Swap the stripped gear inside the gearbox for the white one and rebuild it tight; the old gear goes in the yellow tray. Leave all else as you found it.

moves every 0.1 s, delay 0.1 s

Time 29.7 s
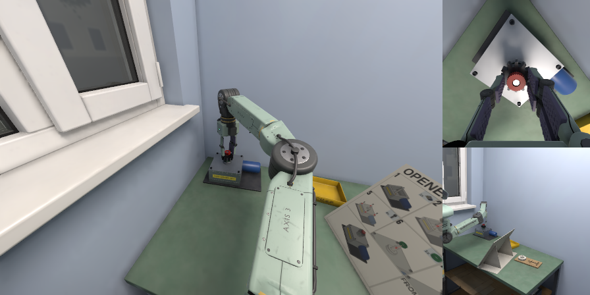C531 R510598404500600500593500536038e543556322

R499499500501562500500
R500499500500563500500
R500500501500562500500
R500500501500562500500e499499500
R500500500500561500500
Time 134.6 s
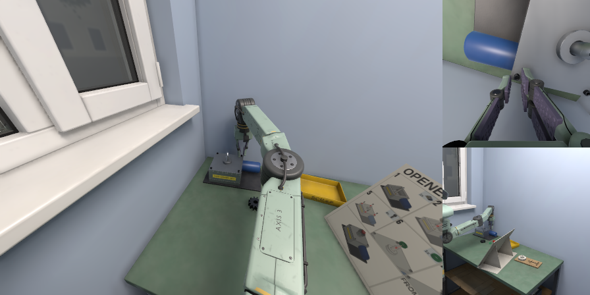C531 R530609418502600506400502497016e541565326

R501500500500523501500
R502500500501546503500
R503500499501557503500
R503500498501558503500
R502500498501558503500
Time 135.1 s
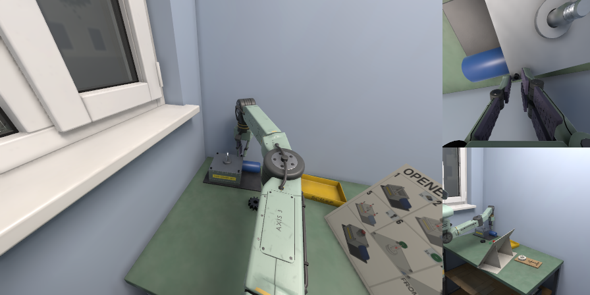C531 R530609418502600505418498557016e541565326

R502500498502557503500
R501500497502557503500
R501500497501557504500
R500500497501558504500
R499500497501559504500
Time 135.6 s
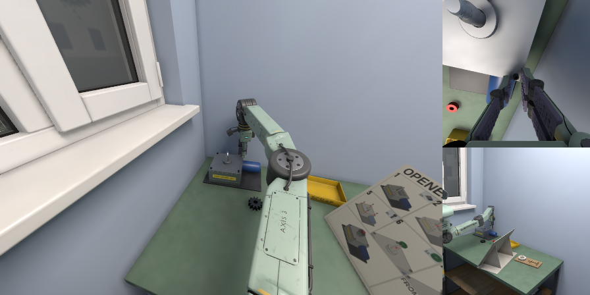C531 R531609416502600506495494600016e544564325

R498500497501557503500
R499500497501554503491
R499501498501536502500
R500500499500516501500
R499500500
